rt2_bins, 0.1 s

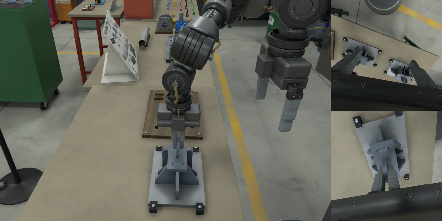R 593 -4 974, 0 0 -100, -99 14 0, 8. L 422 142 1172, 0 0 -100, 0 100 0, 110. Camera 684 610 1482, -8 -84 -54, -100 9 0

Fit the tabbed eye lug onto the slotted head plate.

0 128 128 127 128 128 128 255 128 128 128 128 128 128 0
